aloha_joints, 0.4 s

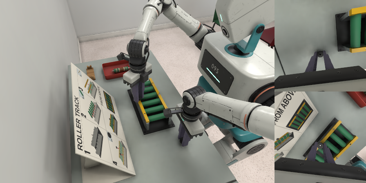R joints 131 17 -124 93 -50 73 114, 451 -76 885, 0 0 -100, -83 -55 0, 24. L joints 135 35 -128 131 -65 62 79, 319 149 817, -1 0 -100, 4 -100 0, 25. Torso joints 204. Base. Camera 588 496 1495, -16 -70 -70, -97 25 -3
[2.364, 0.617, -2.237, 2.285, -1.137, 1.090, 1.377, 0.19, 2.290, 0.293, -2.159, 1.623, -0.868, 1.274, 1.998, 0.19, 0.204, 0.000, 0.000, 0.000]

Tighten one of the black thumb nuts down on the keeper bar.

[2.365, 0.617, -2.237, 2.286, -1.137, 1.090, 1.377, 0.00, 2.345, 0.259, -2.238, 1.625, -0.793, 1.224, 2.436, 0.27, 0.204, 0.000, 0.000, 0.000]
